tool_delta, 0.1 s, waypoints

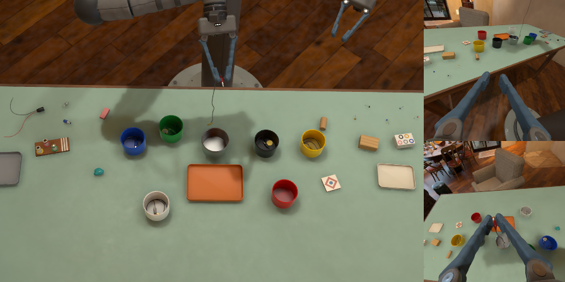R 64 1237 866, 12 58 -80, -99 0 -15, 8. L 483 1479 1219, -50 42 -76, -82 5 57, 23. Camera 2422, 3 88 47, 100 -3 0

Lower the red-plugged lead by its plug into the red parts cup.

R530469530499502501498 L500500501
